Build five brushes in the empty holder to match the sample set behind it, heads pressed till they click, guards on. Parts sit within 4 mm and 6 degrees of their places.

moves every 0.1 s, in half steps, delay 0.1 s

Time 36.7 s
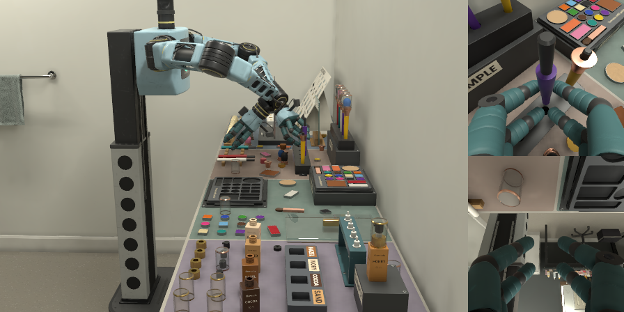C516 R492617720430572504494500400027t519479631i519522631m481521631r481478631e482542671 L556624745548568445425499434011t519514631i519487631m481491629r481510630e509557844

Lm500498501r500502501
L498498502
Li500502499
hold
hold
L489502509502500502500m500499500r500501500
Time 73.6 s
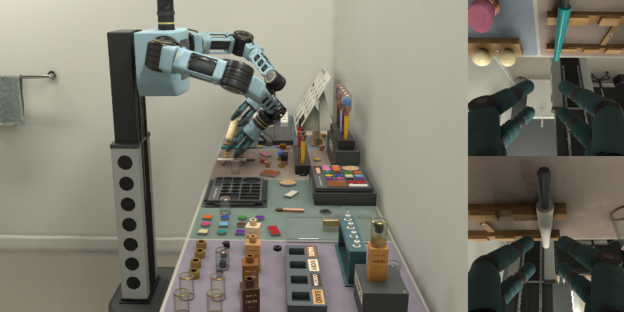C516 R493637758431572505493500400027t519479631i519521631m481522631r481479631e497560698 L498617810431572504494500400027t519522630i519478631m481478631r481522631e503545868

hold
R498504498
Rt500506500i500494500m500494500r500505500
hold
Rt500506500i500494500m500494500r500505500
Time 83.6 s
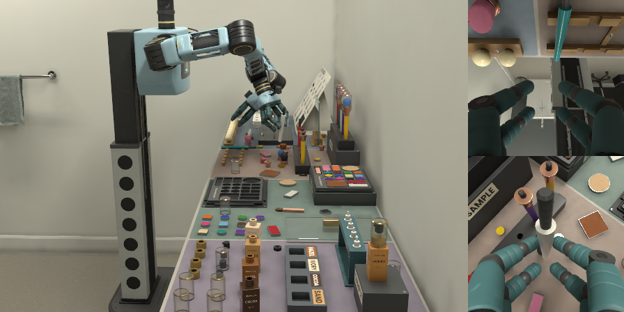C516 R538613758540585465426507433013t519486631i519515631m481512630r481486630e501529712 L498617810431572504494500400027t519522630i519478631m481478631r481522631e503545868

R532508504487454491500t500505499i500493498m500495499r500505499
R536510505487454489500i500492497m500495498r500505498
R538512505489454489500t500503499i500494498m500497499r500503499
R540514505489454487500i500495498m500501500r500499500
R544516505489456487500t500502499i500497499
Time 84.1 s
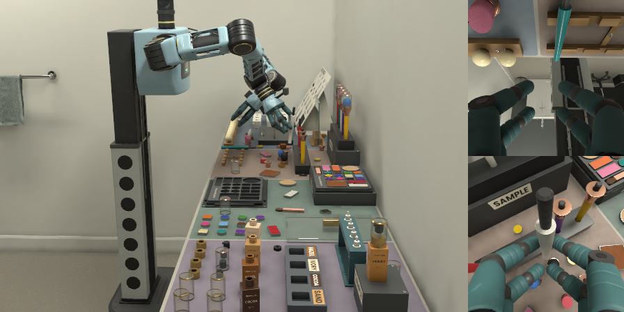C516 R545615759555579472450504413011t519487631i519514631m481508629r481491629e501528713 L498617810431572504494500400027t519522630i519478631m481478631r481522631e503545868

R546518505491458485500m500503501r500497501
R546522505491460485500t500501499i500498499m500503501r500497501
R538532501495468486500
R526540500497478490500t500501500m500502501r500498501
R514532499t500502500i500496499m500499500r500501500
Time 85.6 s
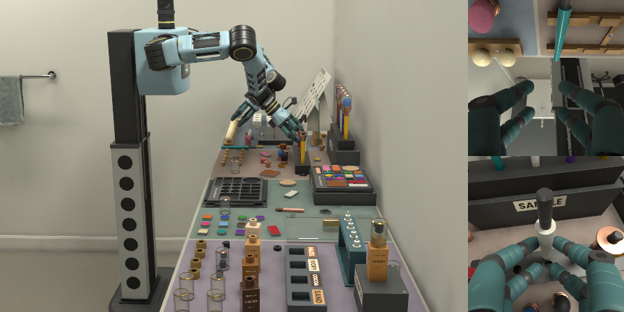C516 R557623761570570487480502402012t519486631i519514631m481511630r481488630e501533713 L498617810431572504494500400027t519522630i519478631m481478631r481522631e503545868

hold
Rm500501500
Rr500499500
hold
R490500499
R478504498500500502500i500498500
R476512496
R482520497
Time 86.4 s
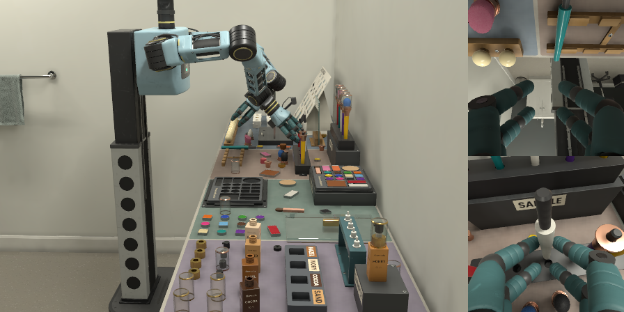C516 R556624760570570487480502402012t519486631i519515631m481512631r481486631e501533713 L498617810431572504494500400027t519522630i519478631m481478631r481522631e503545868

R490526499
R496526498
R498522500
hold
hold
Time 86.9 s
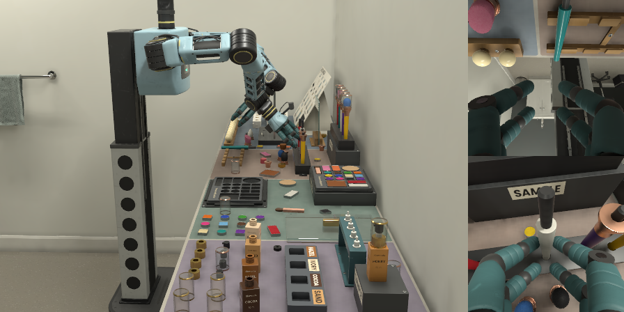C516 R554629760569571487480501402013t519486631i519515632m481512631r481486631e502537714 L498617810431572504494500400027t519522630i519478631m481478631r481522631e503545868

hold
hold
R498508498
R498518498
R498524498e502530500
R498520498i500498499e501532492
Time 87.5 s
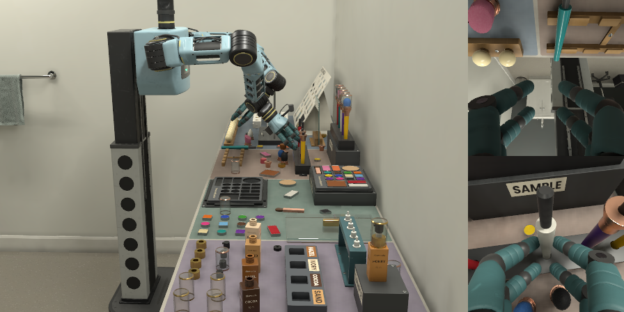C516 R554631760569571487480501402013t519486631i519515632m481512631r481486631e502538714 L498617810431572504494500400027t519522630i519478631m481478631r481522631e503545868

R498512498500500500500t500501500i500499500
Rt500499500i500501500m500501500r500499500
Rt500496500i500504500m500504500r500496500
Rt500494500i500506500m500506500r500494500
Rt500493499i500506499m500507500
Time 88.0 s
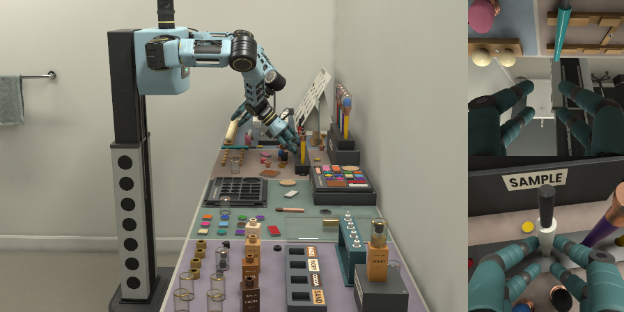C516 R554634760569571487480501402017t519484631i519517632m481514631r481484631e502542713 L498617810431572504494500400027t519522630i519478631m481478631r481522631e503544868

R498500498t500496500
Ri500502500m500504501r500498501
hold
Rr500499500
Rm500501500r500499500
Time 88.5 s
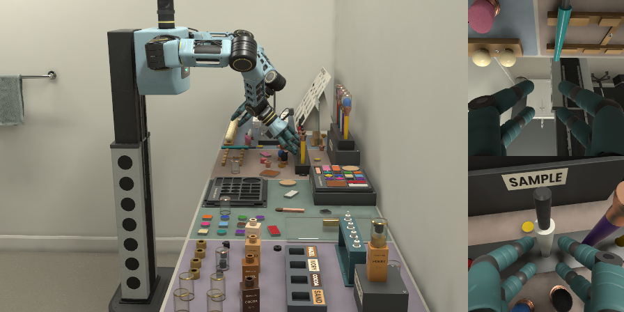C516 R554634760569571487480501402027t519479631i519522631m481520631r481480631e502542713 L498617810431572504494500400027t519522630i519478631m481478631r481522631e503544868

hold
hold
hold
R494496500t500499500m500501500r500499500 L500502496
R476476504 L513524483
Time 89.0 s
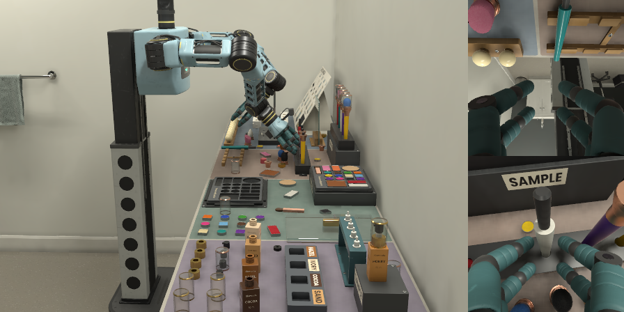C516 R554634760569571487480501402027t519479631i519522632m481521631r481479631e502542713 L498617810431572504494500400027t519522630i519478631m481478631r481522631e504545868

R456454507500504502500 L528546470
R444438504501516508500 L536562465
R442436500503528516500 L534562467
R449438492505536520500 L520544476
R459444485507540519500 L509522487
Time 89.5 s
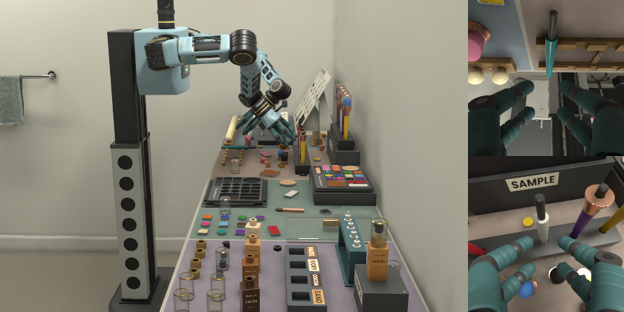C516 R546625761565574483473501404028t519478631i519522632m481522631r481478631e502536712 L504627805430571504494500400027t519522630i519478631m481478631r481522631e507551859

R468450478507542519500
R476458474510542521500
R484462469512542521500 L498500500
R489466465511542519500
R495470464513542519500
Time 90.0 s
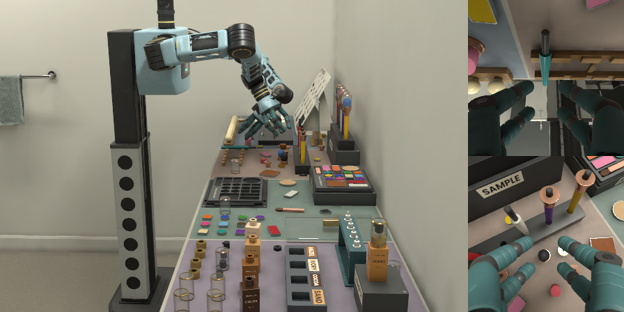C516 R539614756544585471443502418028t519478631i519522632m481522631r481478631e500531705 L505629803431572504494500400027t519522630i519478631m481478631r481522631e507553857

R497474464513542517500
R499476466515542517500
R499478466515542515500
R502480468517540513500
R504482468517540513500
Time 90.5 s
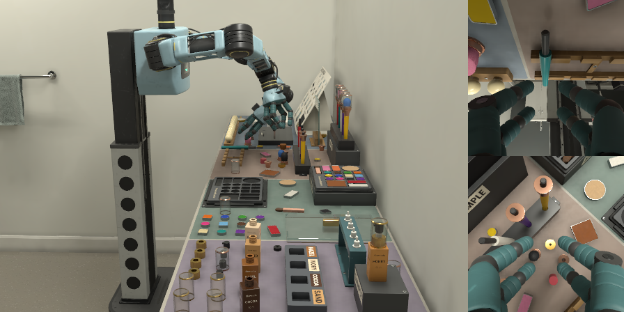C516 R538610749526592470422501437028t519478631i519522632m481522631r481478631e498531699 L505630803431572504494500400027t519522630i519478631m481478631r481522631e507552857

R504482470519540513500
R504482472519542511500
R504482474519540509500e488500473
R504484474521540508500
R502484476521540506500
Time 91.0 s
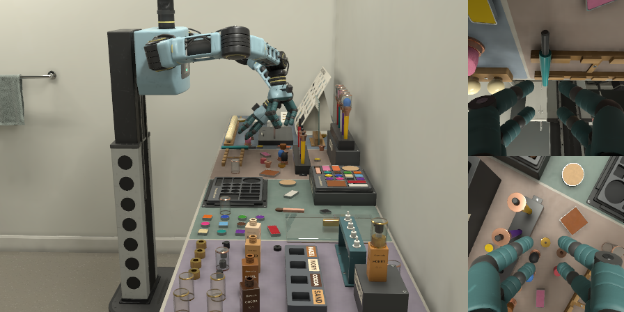C516 R539606743509597478407500463028t519478631i519522632m481522631r481478631e495532692 L505630803431572504494500400027t519522630i519478631m481478631r481522631e507553857

R502484478522542504500
R502486478522542504500
R502486480522540502500
R503488482518534501500
R501490486516528501500
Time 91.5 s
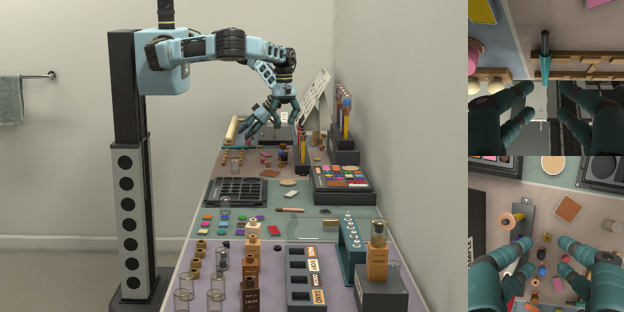C516 R540603738501600494400500496028t519478631i519522632m481522631r481478631e491533682 L505630803431572504494500400027t519522630i519478631m481478631r481522631e507553857

R501494492510518499500
hold
R498498500
hold
hold
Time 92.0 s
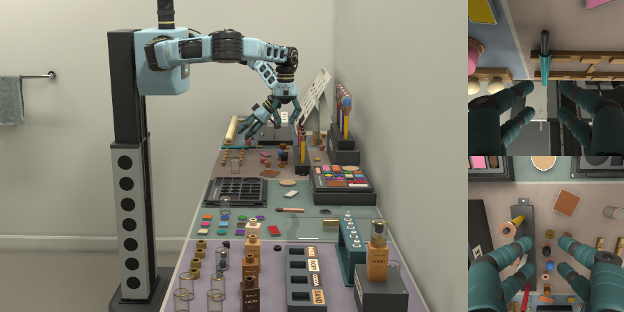C516 R540602736500600500400500507028t519478631i519522632m481522631r481478631e489534680 L505630803431572504494500400027t519522630i519478631m481478631r481522631e507553857

hold
hold
R496500502
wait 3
L474510504
L454522505
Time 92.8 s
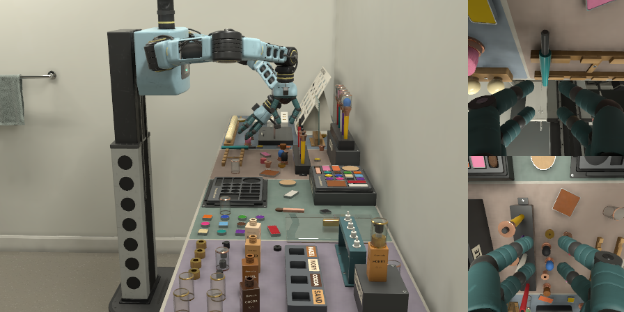C516 R540602737501600500400501506028t519478631i519522632m481522631r481478631e489533680 L505630803431572504494500400027t519522630i519478631m481478631r481522631e507553857

L446534506
L454542505
L470548504e498522494
L484548503e499522488
L494534500
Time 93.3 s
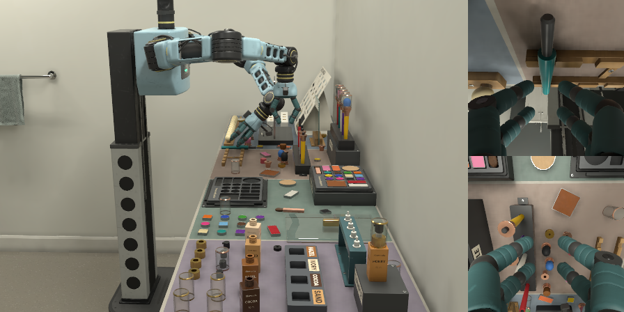C516 R540602737501600500400501506028t519478631i519522632m481522631r481478631e489534680 L496638804430572504494500400027t519522630i519478631m481478631r481522631e506556859

hold
hold
Lt500497500i500504500m500504500r500496500
hold
Lt500497500r500496500
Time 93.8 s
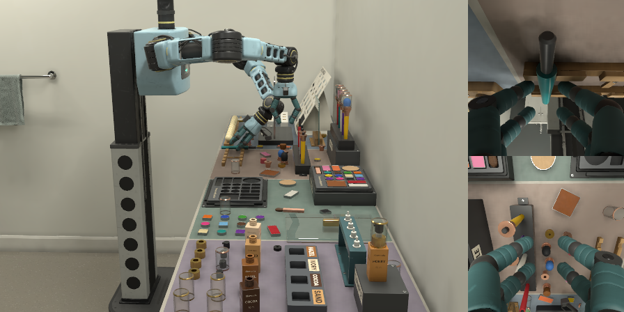C516 R540602737501600500400501506028t519478631i519522632m481522631r481478631e489534680 L496641804431572504494500400025t519521630i519480631m481480631r481521631e506558858

Lt500497500i500504500m500504500r500496500
Lt500497500i500504500m500504500r500496500
Lt500497500
Lt500501500i500501500m500501500r500499500
Lt500497499i500505498m500505498r500494498
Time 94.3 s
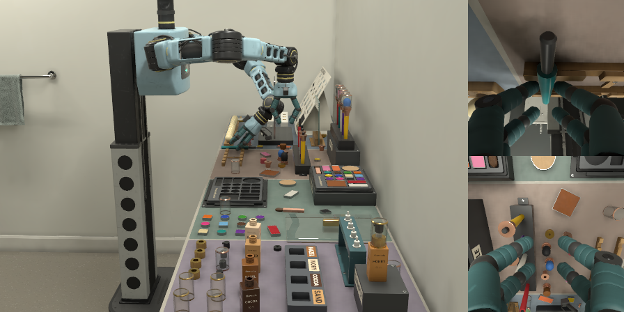C516 R540602737501600500400501506028t519478631i519522632m481522631r481478631e489534680 L496641804431572504494500400015t519516630i519485631m481485631r481515631e506558858

Lt500498501i500501501m500501501r500499501
Lt500498500i500503499m500504499r500496499
Lt500496499i500507498m500507498r500494498
Lt500496498i500509497r500493497
Lt500494498i500510497m500507497r500493497
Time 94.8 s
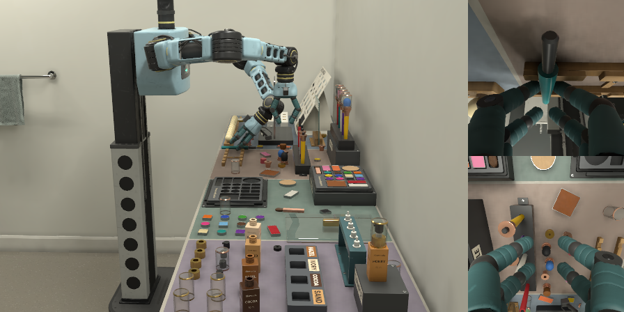C516 R540602737501600500400501506028t519478631i519522632m481522631r481478631e489534680 L496641804431572504494500400012t519515630i519487630m481490629r481510629e506558858

Li500509497
Lm500503499r500497499
Li500508497
Lm500502500r500498500
Lt500496499i500507498m500501500r500499500
Li500506498
L498486500t500497499i500505498m500499500r500501500
L498466500500504498500t500498500i500504499m500498501r500502501
L500456500500512496500i500502499m500497501r500503501
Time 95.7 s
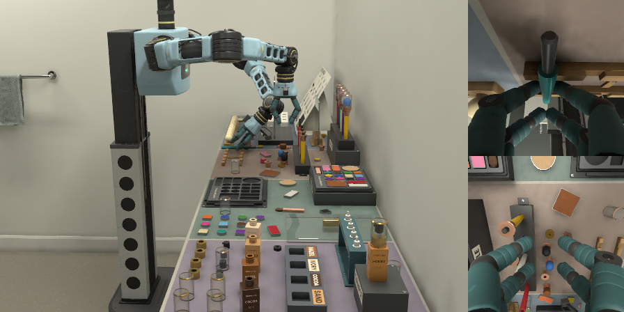C516 R540602737501600500400501506028t519478631i519522632m481522631r481478631e489534680 L496640804431572504494500400011t519515631i519487631m481492629r481508629e506557859

L498464498500524494500
L500476498499536492500t500499499i500502499m500497501r500503501
L500482496497542490500i500502500
L502484496497546488500i500501500m500498501r500502501
L500486496495548488500t500498500i500503499m500501500r500499500e512476467
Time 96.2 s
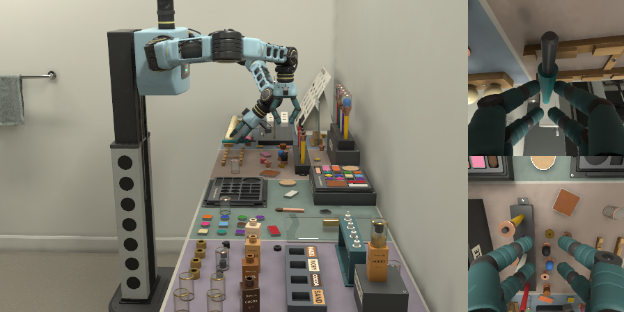C516 R540602737501600500400501506028t519478631i519522632m481522631r481478631e489534680 L496634804436575516475500403013t519515631i519487631m481489630r481510630e507553856

L502486496495548488500t500495499i500508497m500505498r500495498
L502486496493546490500m500506498r500494498
L504486496493546490500m500504498
L506486496491546491500t500497499i500505498m500501500r500499500
L506486496489548491500t500498499i500504499m500498501r500502501
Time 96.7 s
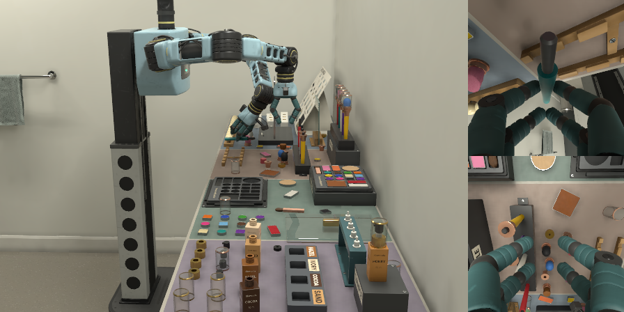C516 R540602736501600500400501506028t519478631i519522632m481522631r481478631e489534680 L497631803451581533443499418011t519514631i519487631m481493629r481507629e509548850

L506486496489548493500i500503499
L506488496489546493500m500497501r500503501
L508488495489546493500t500499500i500502499
L508488495488546495500r500502501
L506488496488548495500m500498501r500502501e502480494
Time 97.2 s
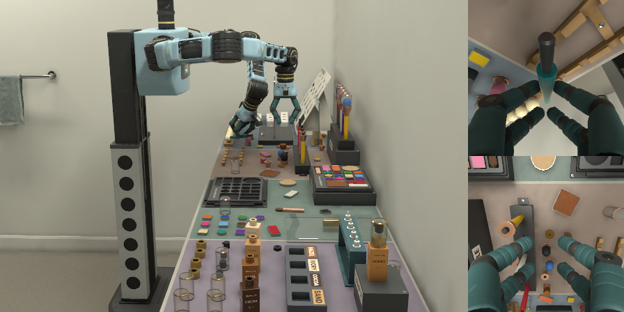C516 R540602737501600500400501506028t519478631i519522632m481522631r481478631e489534680 L500629802469586540418498442012t519515631i519487631m481490630r481509630e510545847

L508488495488546497500e502480494
L508488495488546497500i500502500e500482498
L508488495488546499500e500480500
L508488495488546499500e499486508
Re502496504 L508488495488546501500e497484510
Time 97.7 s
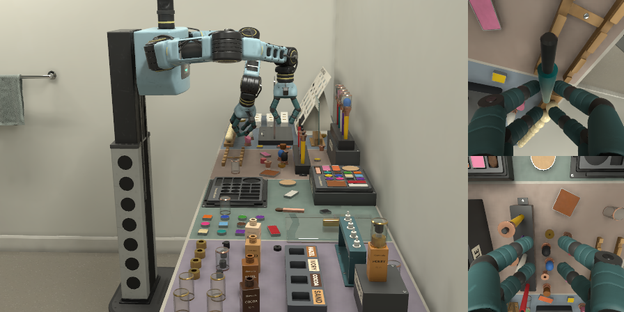C516 R540602736501600500400500506028t519478631i519522632m481522631r481478631e489533680 L502626801487591539403496478013t519515631i519486631m481489631r481511631e510540847

L508488495488546501500i500502499e497488510
L510488495488548503500t500499500r500501500e497484514
L508488495488548503500e497486514
L510488495488548503500e497486514
L508490495488546505500
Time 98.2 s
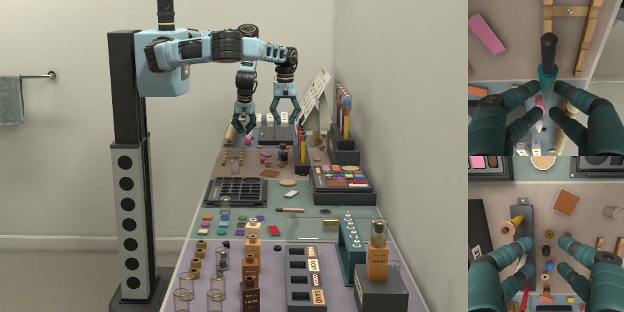C516 R540602737500600500400500506028t519478631i519522632m481522631r481478631e489533680 L505624800498594534401494510013t519515631i519486631m481489631r481512631e509537849

L510490495488546505500
L510490495488546507500
L510490495490546507500
L510490495490548507500
L508490495490548507500
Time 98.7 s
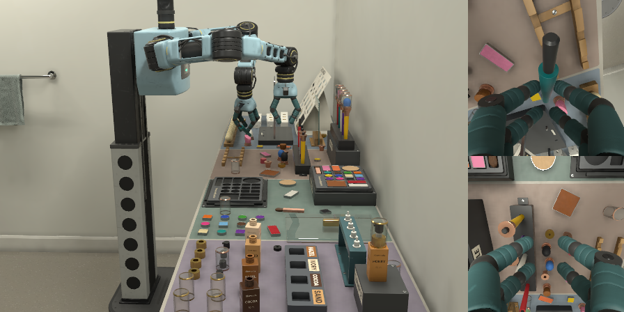C516 R540602737501600500400501506028t519478631i519522632m481522631r481478631e489533681 L507622798505597525411493544013t519515631i519487631m481489631r481512631e509535853

L510488495493548509500
L510490495493546509500
L510490495493546509500e495490510
L510490495493546509500
L510490495495548508500
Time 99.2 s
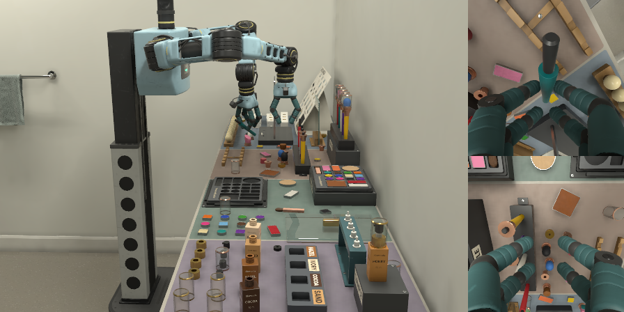C516 R540602737501600500400501506028t519478631i519522632m481522631r481478631e489533681 L510620797506598516435491576013t519515631i519487631m481489631r481512631e507533857

L510490495495548510500
L510490493497548510500
L510492493497546510500
L510492493497546510500
L508492493499546510500
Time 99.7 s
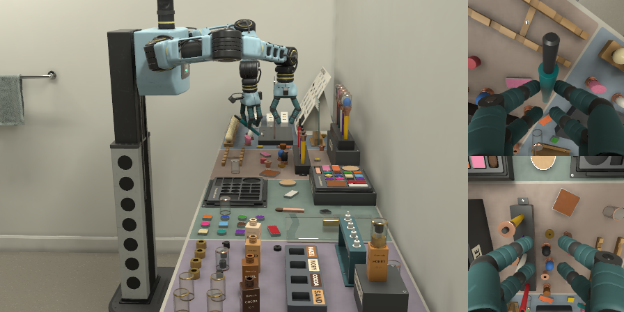C516 R540602737501600500400501506028t519478631i519522632m481522631r481478631e489533681 L512618795503599511467490594013t519515631i519487631m481489631r481512631e507533859

L510490493499548510500
L508492495499540508500
hold
L500498500500510502500
hold
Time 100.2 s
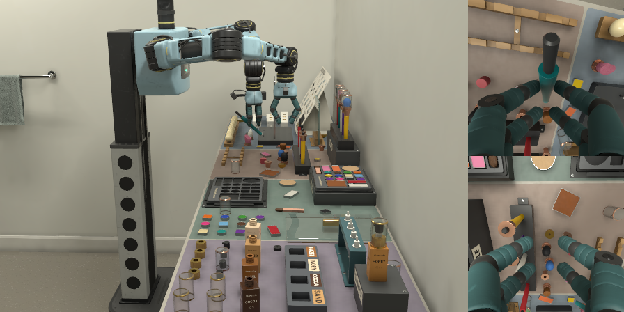C516 R540602737501600500400501506028t519478631i519522632m481522631r481478631e489533681 L514617794500600510494490599013t519515631i519487631m481489631r481512631e507534859

hold
hold
L502496498500516504500
L506494496500532506500e502498496
L508492493501542510500
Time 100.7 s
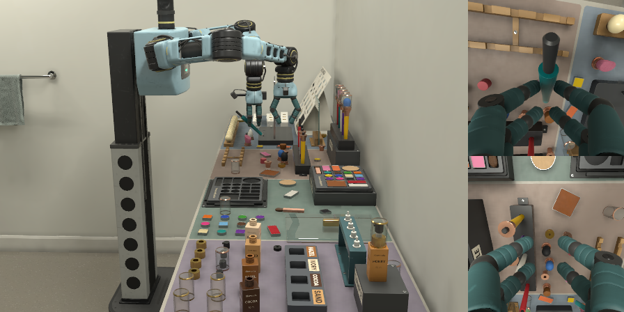C516 R540602737501600500400501506028t519478631i519522632m481522631r481478631e489533680 L514617794499599510500490599013t519515631i519487631m481489631r481512631e507534859

L510492493501546510500
L510492493501548510500
L510494493503548510500
L510494493503548510500e505496482
L510494493505546510500
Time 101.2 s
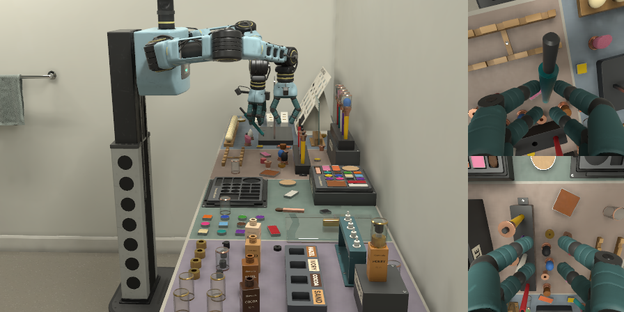C516 R540602737501600500400501506028t519478631i519522632m481522631r481478631e489533681 L517615792496599512535490593013t519515631i519487631m481489631r481512631e507534857

L510492493505546508500
L509492491505548508500
L509494491505548508500
L510494493507548508500
L510494493507546508500
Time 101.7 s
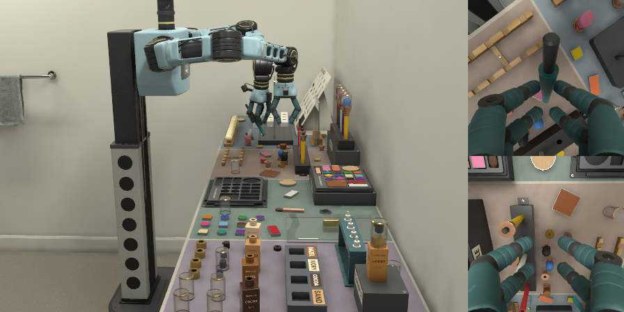C516 R540602737501600500400501506028t519478631i519522632m481522631r481478631e489533680 L519614791494598517566491575013t519515631i519487631m481489631r481512631e509534852

L510494493506548506500
L509496491508548505500
L509496491508548505500e504496472
L509496491508546505500e504496470
L509496491508546505500e502492474
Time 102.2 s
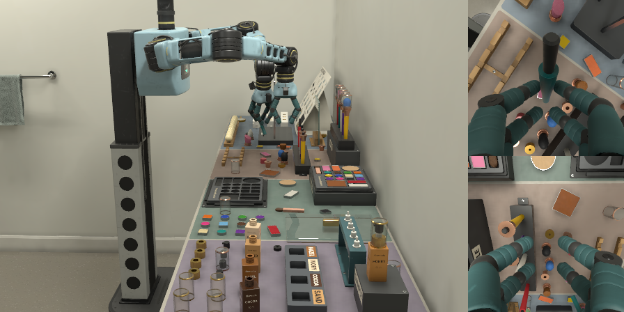C516 R540602737501600500400501506028t519478631i519522632m481522631r481478631e489533680 L522613789497597525588491546013t519515631i519487631m481489631r481512631e510534847

L511496491508548503500
L512496493510548503500
L512498493510548501500
L512498493510546501500
L511498491510548501500
